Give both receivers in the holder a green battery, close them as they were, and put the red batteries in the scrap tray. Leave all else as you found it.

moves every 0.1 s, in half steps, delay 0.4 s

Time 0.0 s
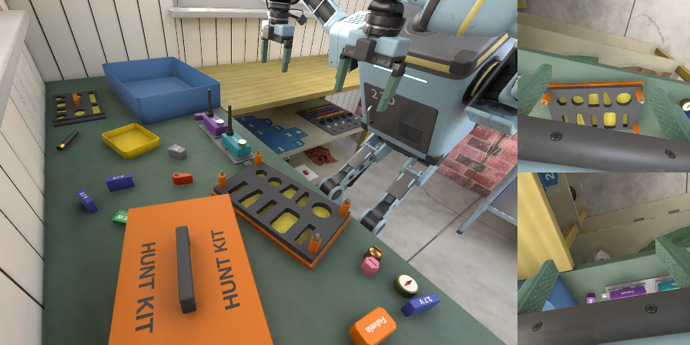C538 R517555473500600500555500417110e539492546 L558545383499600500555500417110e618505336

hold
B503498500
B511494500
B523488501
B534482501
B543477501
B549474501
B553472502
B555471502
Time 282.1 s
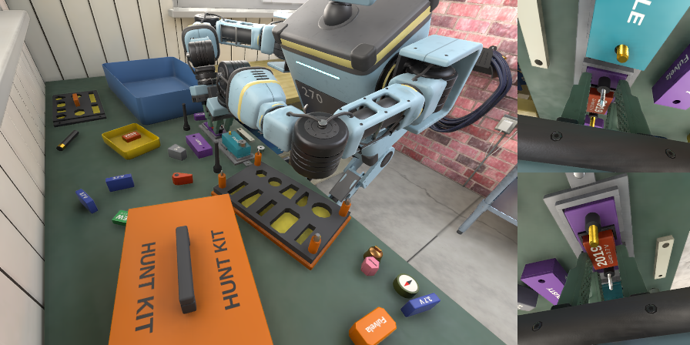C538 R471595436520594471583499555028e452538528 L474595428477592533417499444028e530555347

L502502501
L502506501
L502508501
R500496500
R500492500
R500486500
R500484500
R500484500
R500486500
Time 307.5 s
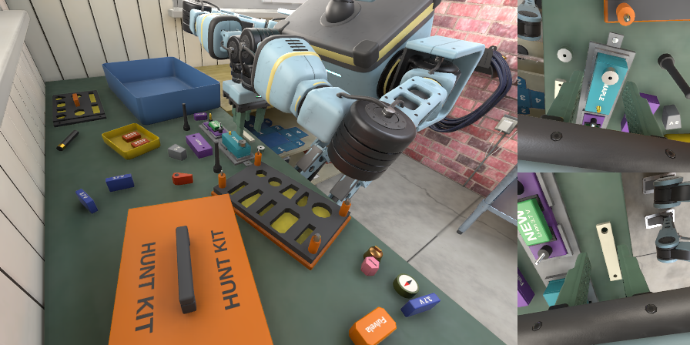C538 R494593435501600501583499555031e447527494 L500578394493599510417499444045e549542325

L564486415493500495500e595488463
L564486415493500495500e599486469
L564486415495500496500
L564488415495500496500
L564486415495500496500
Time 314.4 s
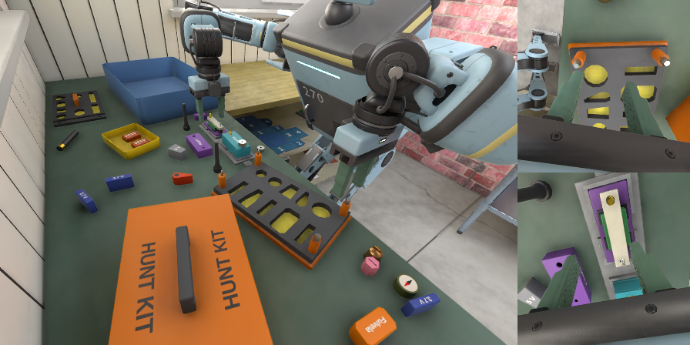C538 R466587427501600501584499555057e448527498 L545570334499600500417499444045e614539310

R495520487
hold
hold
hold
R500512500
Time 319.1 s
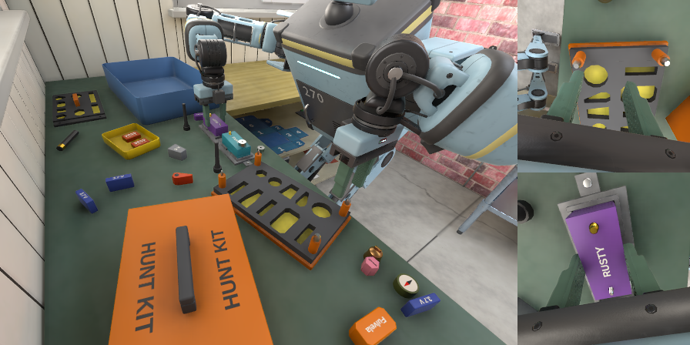C538 R470594437501600501584499555051e448530510 L545570335499600500417499444045e614539310

R500474500
R510462493500494500500
R528456482500482500500
R549464469500458500500
R568482456500432500500e497486427
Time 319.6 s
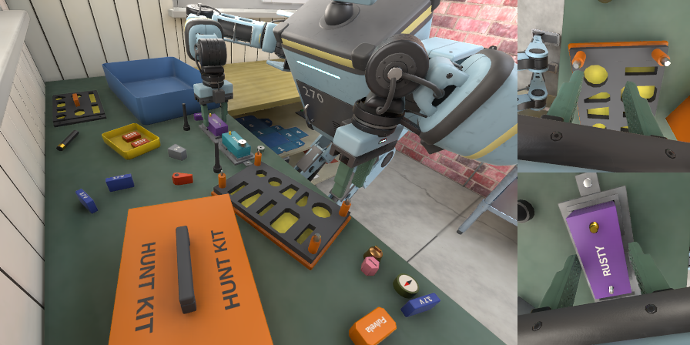C538 R470592437501600501584499555055e448529510 L545570335499600500417499444045e614539310

R578500447500416500500e501488409
R581508444500410500500
R581510446501408498500
R581512446501408498500
R576522451498416499500e521512409
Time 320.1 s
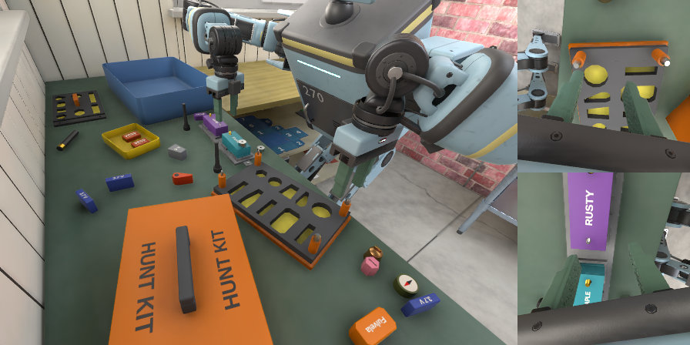C538 R484585427500600501548499587055e448524495 L545570334499600500417499444045e614538310

R565532457498432499500
R544534469500456500500
R522532484500478500500
R507524494
R502512501
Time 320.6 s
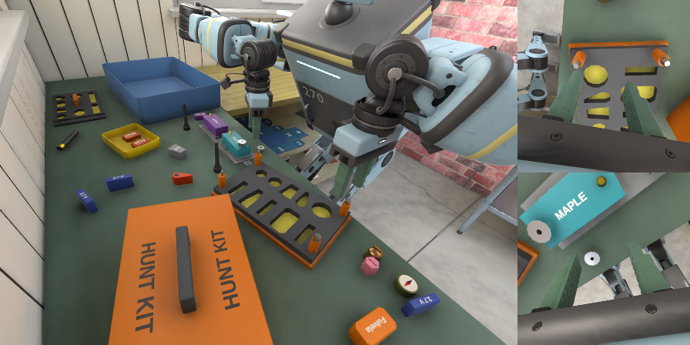C538 R505590413500600501471499596055e452528469 L545570335499600500417499444045e614539310

hold
hold
hold
R498510499500500500482
R498520499
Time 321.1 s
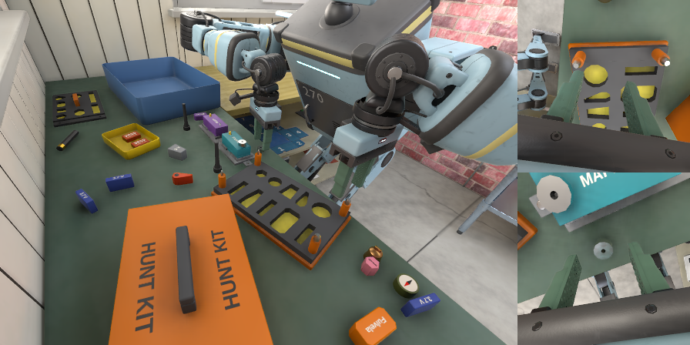C538 R508595411500600501461499592055e454531464 L545570335499600500417499444045e614539310

R500522500
R500520500499500497500
R500516500
R500510500500500500500
hold
hold
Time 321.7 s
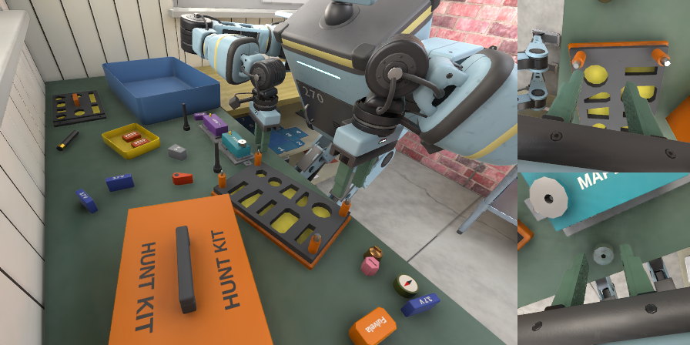C538 R508599411500600501461499592037e453534464 L545570335499600500417499444045e614539310

hold
R500500500500500500463
hold
hold
hold
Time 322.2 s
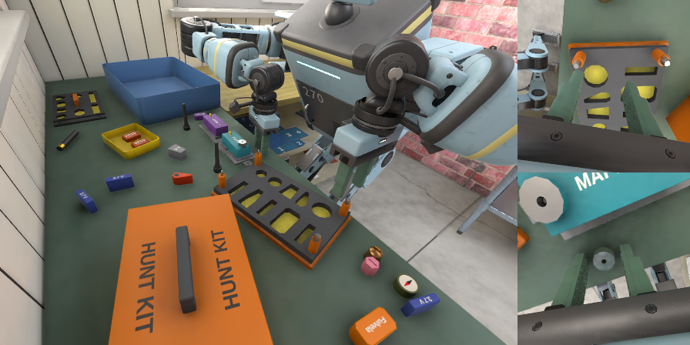C538 R508601411501600501461500592037e453535464 L545570335499600500417499444045e614539310

R500498500
R500486500
R497470501500494500500
R488450508500476500500
R475436513500454500500e493458530
R460438522500434500500
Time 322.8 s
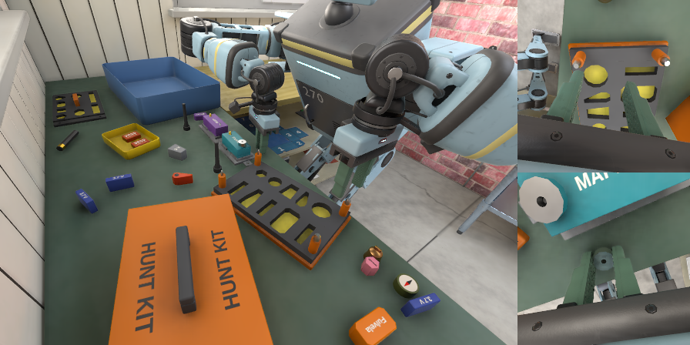C538 R508601411501600501461500592020e453534464 L545570335499600500417499444045e614539310

R446448529500422500500
R436462535500416500500
R431472537500414500500
R430482539502414501500e486502572
R430488539502418501500e491502570
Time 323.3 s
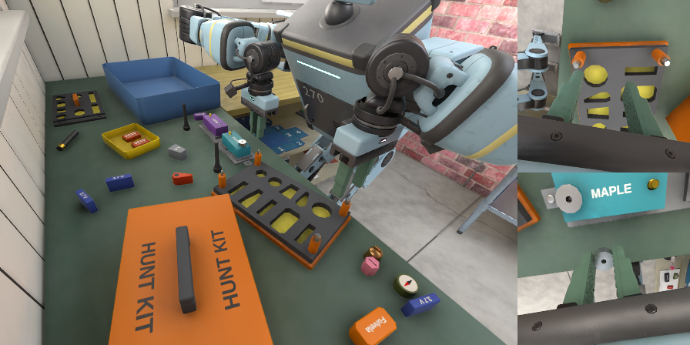C538 R501586415501600500428500570020e451527475 L545570334499600500417499444045e614539310

R435494535500432500500
R443498530500450500500
R460504522500472500500
R477510512500488500500
R491508505
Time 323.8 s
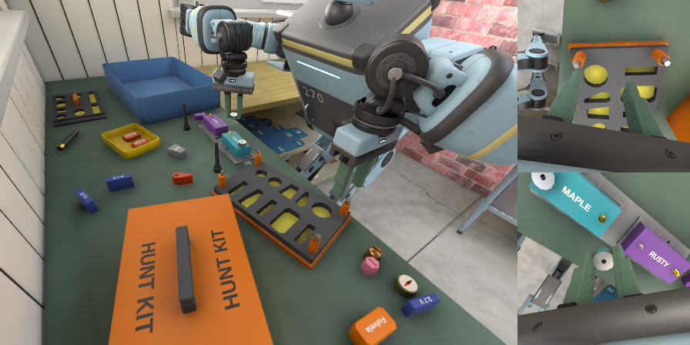C538 R482580425501600501400501499020e447528495 L545570335499600500417499444045e614539310

hold
R500500500
hold
R500502500500500500506
R501512498500498500500
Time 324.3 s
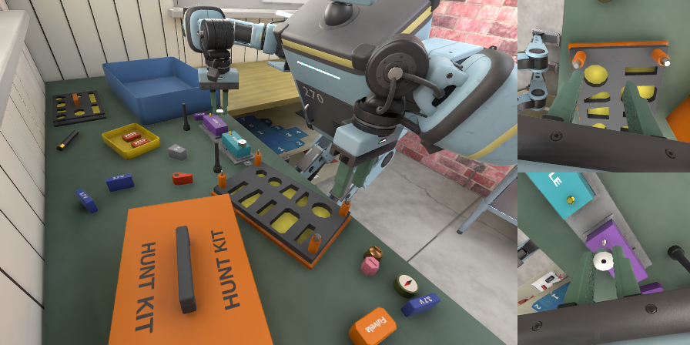C538 R475581429501600501402501480020e447531501 L545570335499600500417499444045e614539310

R501522498500496500500
R498524499
R498522499
R500522500
R502520501
R500514500499500502500
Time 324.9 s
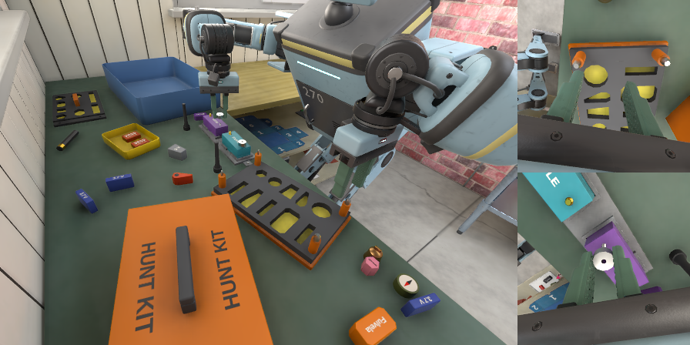C538 R475585429501600501402501478021e447533501 L545570335499600500417499444045e614539310

R500508500499508502500e501498498
R498504499500544500500e501496498
R498504499500582500500
R500504500500598500500e501498498
R500504500500602500500
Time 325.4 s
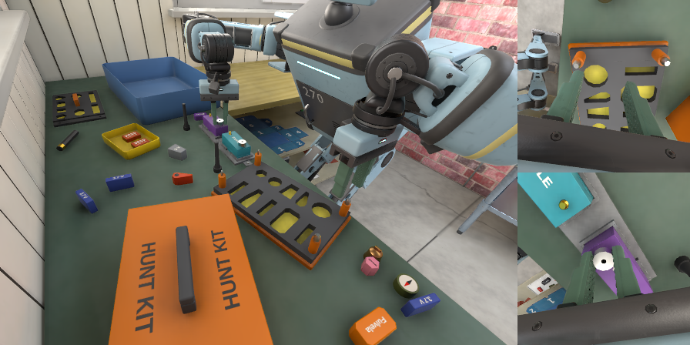C538 R475589429500600500402500481021e447535501 L545570335499600500417499444045e614539310

R500504500500604500500e501496498
R500504500500604500500
R500504500500604500500
R500504500500604500500e501498498
R500504500500602500500
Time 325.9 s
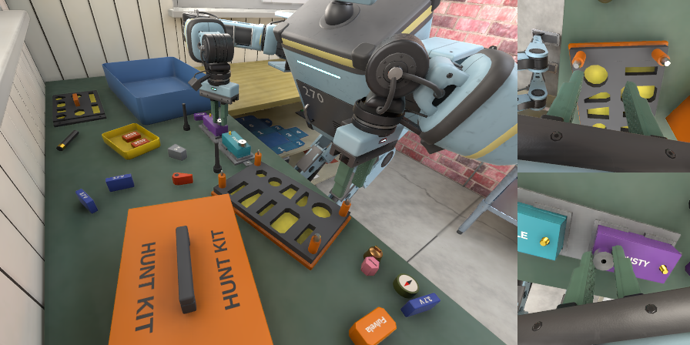C538 R475589429500600501422500563021e447534501 L545570335499600500417499444045e614539310

R500504500500602500500e501496498
R500504500500604500500
R501504498500604500500e500496500
R501504498500604500500
R499504497500604500500
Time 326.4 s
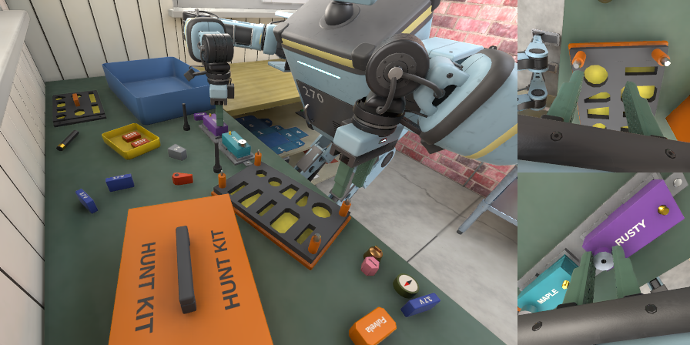C538 R475589429501600500508499600021e447533501 L545570335499600500417499444045e614539310

R498504499500604500500e501496498
R498504499499604502500
R498504499499602502500
R498504499500602500500e502494496
R498504499500604500500
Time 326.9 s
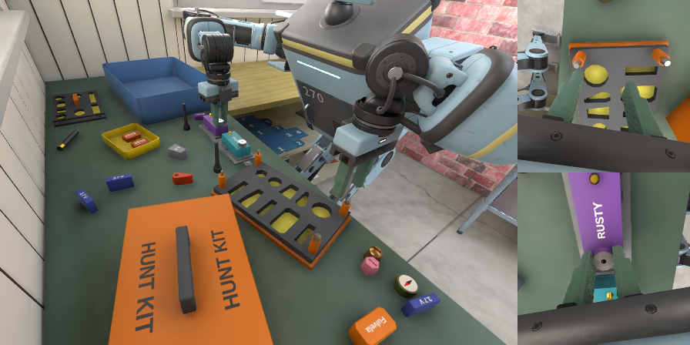C538 R475589429501600500587499549021e447532501 L545570335499600500417499444045e614539310

R498504499500604500500
R498504499500604500500e501494498
R498504499499604502500
R498504499499604502500
R498504499500604500500e500494500
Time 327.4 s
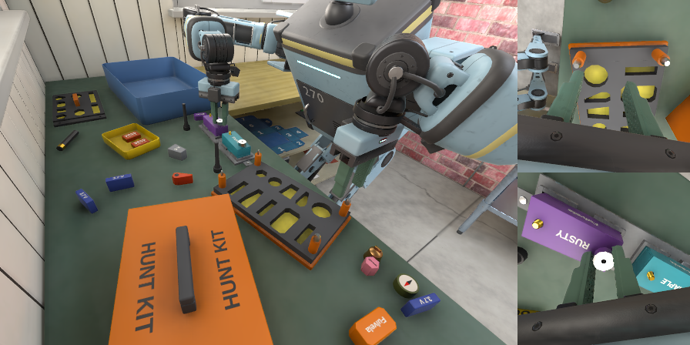C538 R475589429500600500589500455021e447531501 L545570335499600500417499444045e614539310

R498504499500602500500
R498504499500602500500
R498504499500604500500
R498504499500604500500e499492497
R498504499500604500500
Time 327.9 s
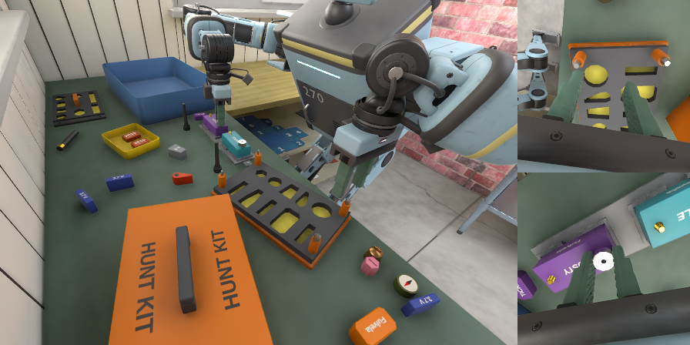C538 R475589429500600500513500401021e447529501 L545570335499600500417499444045e614539310

R498504499500596500500
R498504499500560500500
R498504499500522500500
hold
hold
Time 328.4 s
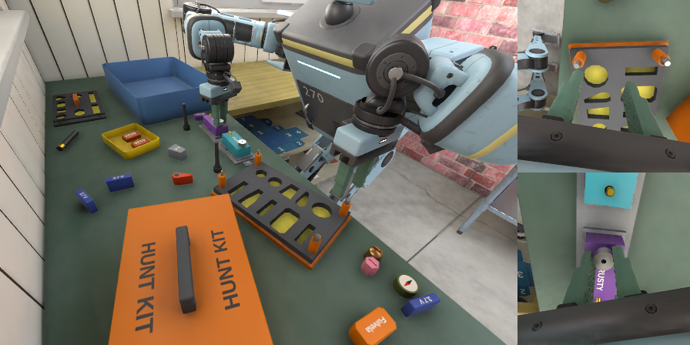C538 R475589429500600501427501432021e447528500 L545570335499600500417499444045e614539310

R498504499500500500512
hold
hold
hold
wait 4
R500500500500478500500
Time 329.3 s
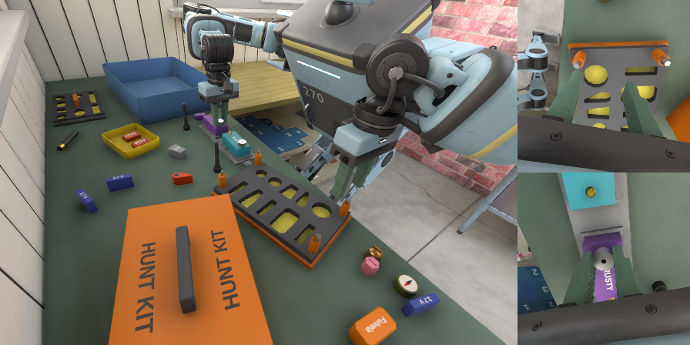C538 R475590429500600501421501439027e447528500 L545570335499600500417499444045e614539310

R500500500500436500500e498498499
R500500500500406500500
R500500500500398500500
R500500500500398500500e499504502
R500500500500398500500
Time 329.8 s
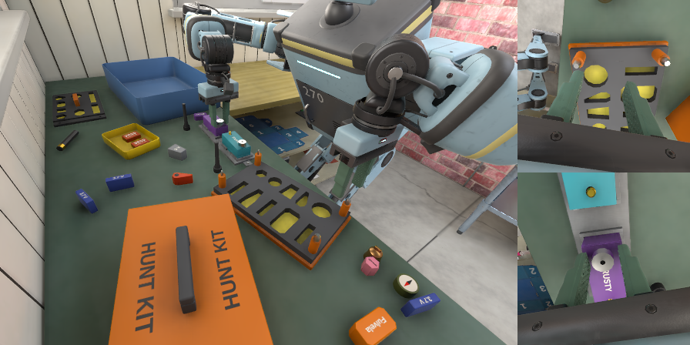C538 R474590429500600501430501429033e447528500 L545570335499600500417499444045e614539310

R500500500500396500500
R500500500500396500500e500502500
R500500500500398500500
R500500500500398500500
R500500500500396500500e500504500
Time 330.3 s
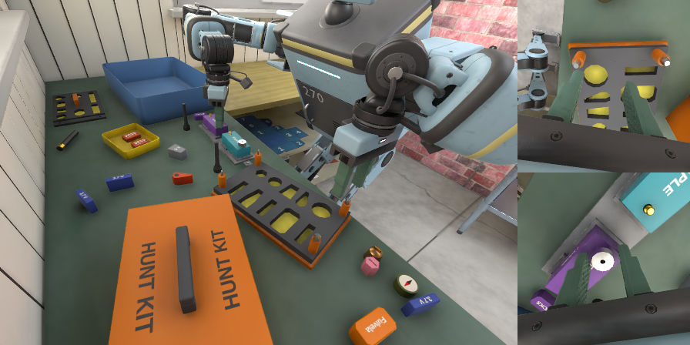C538 R475590429500600500519500402033e447530501 L545570335499600500417499444045e614539310

R500500500500396500500
R500500500502398501500
R500502500502398501500e500502496
R500500500500398500500
R500500500501398498500
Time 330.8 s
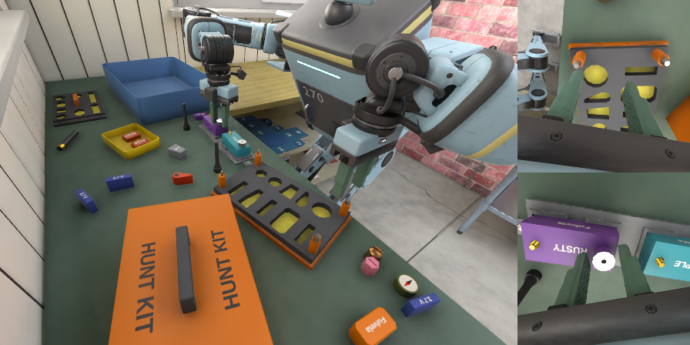C538 R474590429500600500592500461033e447531501 L545570335499600500417499444045e614539310

R499500502500396500500e501504498
R500500500500396500500
R500500500500398500500e501500498
R500500500500398500500
R500500500500396500500
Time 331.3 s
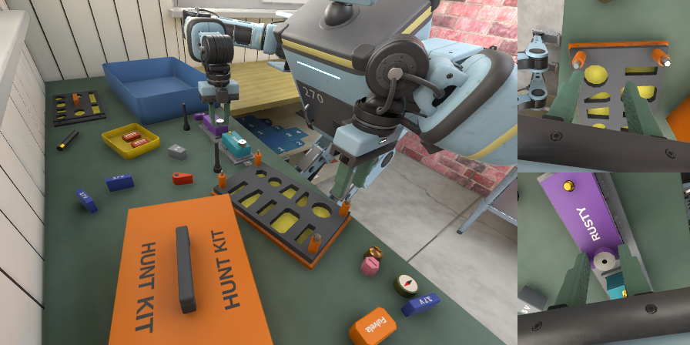C538 R475590429501600501584499555033e447532501 L545570335499600500417499444045e614539310

R500502500500396500500e499504502
R500500500500398500500
R500500500500398500500
R500500500500398500500e500502500
R500500500500398500500
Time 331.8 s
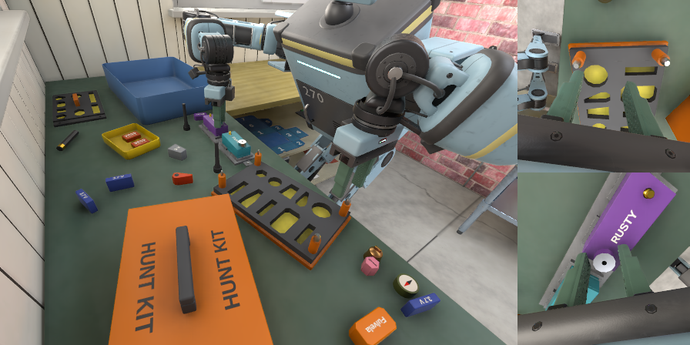C538 R474590429500600500500500600033e447533501 L545570335499600500417499444045e614539310

R500500500500396500500
R500500500500396500500e500500500
R500500500500398500500
R500500500500398500500
R500500500500420500500
